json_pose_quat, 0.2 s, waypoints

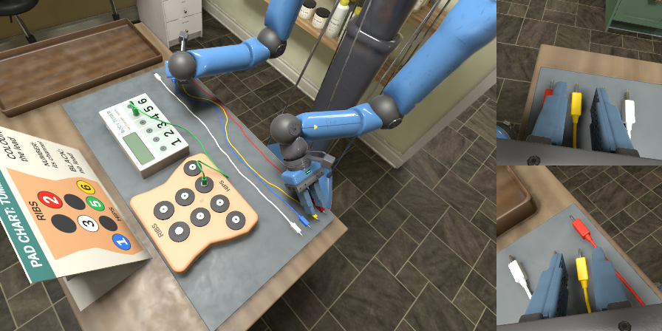R 342 -439 54, -45 -60 -66, -80 60 0, 28. L 447 189 56, 15 74 -66, 98 -20 0, 28. Base. Camera 834 178 686, -48 -26 -84, -64 76 12
{"right": {"position": [0.342, -0.439, 0.054], "rotation": [0.366, 0.405, -0.817, 0.184], "gripper": 0.028}, "left": {"position": [0.447, 0.189, 0.056], "rotation": [0.261, -0.705, -0.578, -0.318], "gripper": 0.028}, "base": [0.000, 0.000, 0.000]}

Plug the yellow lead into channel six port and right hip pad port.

{"right": {"position": [0.342, -0.440, 0.049], "rotation": [0.365, 0.405, -0.818, 0.184], "gripper": 0.016}, "left": {"position": [0.449, 0.191, 0.047]}}
